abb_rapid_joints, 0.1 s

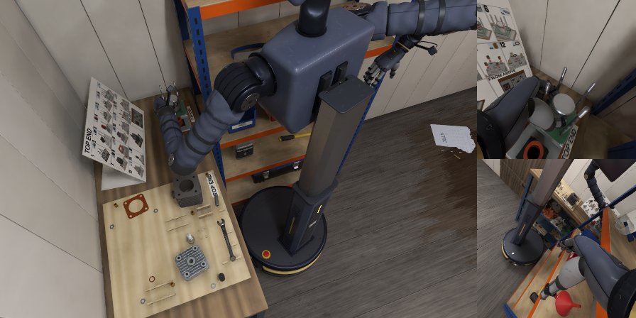R joints 72 143 -118 115 123 -70 -132, 17 -466 242, 0 0 -100, 13 99 0, 96, tips 15 -12 123, 21 106 124, 4 106 125, -13 107 122, -28 104 102. L joints 11 36 -28 83 30 -19 72, 598 250 115, 39 -66 -64, -86 -51 0, 48, tips 15 -16 125, 21 -81 126, 4 -78 125, -12 -73 122, -28 -75 109. Torso joints 933. Base. Camera -421 566 1135, 46 -31 -83, -60 -80 -4
T_ROB_R: MoveAbsJ [72.2,143.0,-118.0,115.3,123.4,-69.8,-131.9], vmax, fine, tool0;
T_ROB_R: g_MoveTo 96.0;
T_ROB_R: Set_thumb [15.0,-12.0,123.1];
T_ROB_R: Set_index [21.1,105.7,124.2];
T_ROB_R: Set_middle [4.0,106.2,125.3];
T_ROB_R: Set_ring [-12.5,106.7,121.6];
T_ROB_R: Set_little [-28.1,104.4,102.2];
T_ROB_L: MoveAbsJ [10.6,36.3,-27.8,82.6,30.4,-18.9,71.5], vmax, fine, tool0;
T_ROB_L: g_MoveTo 48.4;
T_ROB_L: Set_thumb [15.0,-16.0,124.6];
T_ROB_L: Set_index [21.4,-80.8,125.5];
T_ROB_L: Set_middle [3.9,-77.9,125.5];
T_ROB_L: Set_ring [-12.4,-73.1,121.7];
T_ROB_L: Set_little [-27.9,-75.1,109.2];
Set_torso [932.5];
Set_base [0.0,0.0,0.0];

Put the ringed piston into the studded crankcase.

T_ROB_R: Set_thumb [14.9,-11.9,123.1];
T_ROB_R: Set_index [21.1,105.6,124.3];
T_ROB_R: Set_middle [3.9,106.2,125.3];
T_ROB_R: Set_ring [-12.6,106.7,121.6];
T_ROB_L: MoveAbsJ [10.8,36.0,-28.2,81.4,30.6,-18.0,71.2], vmax, fine, tool0;
T_ROB_L: g_MoveTo 33.6;
T_ROB_L: Set_thumb [17.0,-24.5,123.6];
T_ROB_L: Set_index [20.4,-72.9,124.5];
T_ROB_L: Set_middle [4.1,-76.2,125.3];
T_ROB_L: Set_ring [-12.5,-73.8,121.6];
T_ROB_L: Set_little [-27.8,-75.8,109.2];
Set_base [-0.1,0.0,0.0];
